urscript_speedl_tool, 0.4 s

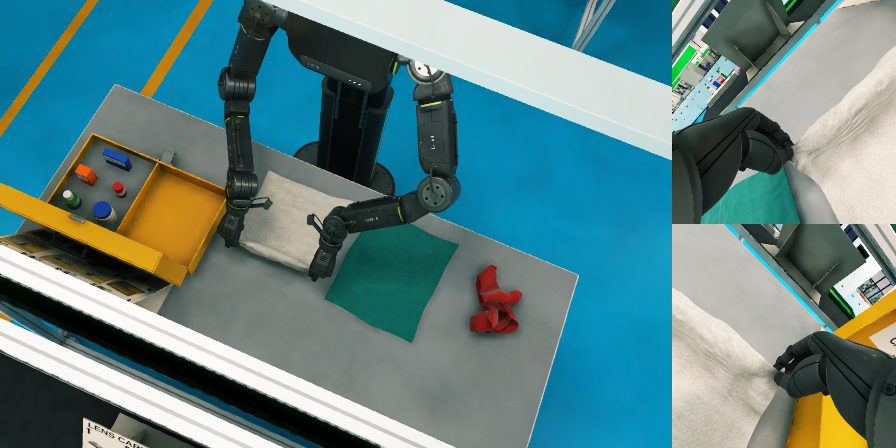R -181 1826 670, 0 100 0, -39 0 -92, 0, tips 14 39 101, 21 47 105, 4 45 103, -9 36 47, -18 35 42. L 55 1826 578, 0 100 -1, 40 1 92, 0, tips 15 -40 101, 19 -49 105, 6 -44 103, -8 -36 47, -18 -35 42. Base. Camera 1894, 6 93 37, 100 -6 0

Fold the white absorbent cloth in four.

speedl(in_tool([0.000, -0.084, -0.075, 0.00, 0.00, 0.00]), a=5) # right
rq_move(255) # right
set_thumb([0.001, 0.003, -0.002]) # right
set_index([0.000, 0.000, 0.000]) # right
set_middle([0.000, 0.000, 0.000]) # right
set_ring([0.000, 0.000, 0.000]) # right
set_little([0.000, 0.000, 0.000]) # right
speedl(in_tool([0.004, 0.083, -0.073, 0.00, 0.00, 0.00]), a=5) # left
rq_move(255) # left
set_thumb([0.000, 0.000, 0.000]) # left
set_index([0.000, 0.000, 0.000]) # left
set_middle([0.000, 0.000, 0.000]) # left
set_ring([0.000, 0.000, 0.000]) # left
set_little([0.000, 0.000, 0.000]) # left
set_base([0.000, 0.000, 0.000])
